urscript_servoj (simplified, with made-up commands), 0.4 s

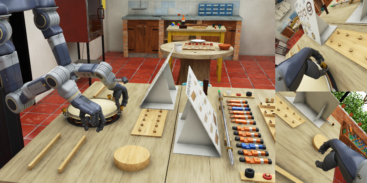R joints -23 12 44 107 8 -83 -27, 471 -262 132, 0 0 -100, 99 10 0, 31, tips 15 24 125, 23 70 125, 6 70 125, -10 40 66, -21 39 60. L joints -11 25 -24 77 -27 -106 96, 485 131 71, 1 -1 -100, -33 -94 0, 26, tips 14 -26 125, 23 -67 125, 6 -67 125, -10 -40 66, -21 -39 60. Torso joints 709. Base. Camera 858 -1280 654, -19 93 -33, 98 19 -1
right: servoj([-0.4085, 0.2115, 0.7715, 1.8663, 0.1464, -1.4410, -0.4718])
right: rq_move(172)
right: set_thumb([0.015, 0.024, 0.125])
right: set_index([0.023, 0.070, 0.125])
right: set_middle([0.006, 0.070, 0.125])
right: set_ring([-0.010, 0.040, 0.066])
right: set_little([-0.021, 0.039, 0.060])
left: servoj([-0.1857, 0.4332, -0.4176, 1.3426, -0.4787, -1.8492, 1.6833])
left: rq_move(186)
left: set_thumb([0.014, -0.026, 0.125])
left: set_index([0.023, -0.067, 0.125])
left: set_middle([0.006, -0.067, 0.125])
left: set_ring([-0.010, -0.040, 0.066])
left: set_little([-0.021, -0.039, 0.060])
set_torso([0.709])
set_base([0.000, 0.000, 0.0000])

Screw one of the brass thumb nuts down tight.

right: servoj([-0.4080, 0.2109, 0.7721, 1.8671, 0.1479, -1.4420, -0.4723])
right: set_thumb([0.016, 0.024, 0.125])
right: set_little([-0.021, 0.039, 0.059])
left: servoj([-0.2314, 0.4937, -0.3779, 1.2580, -0.4565, -1.9309, 1.8119])
left: set_thumb([0.015, -0.026, 0.124])
left: set_ring([-0.010, -0.039, 0.066])
left: set_little([-0.021, -0.039, 0.059])
set_base([0.000, 0.000, -0.0003])
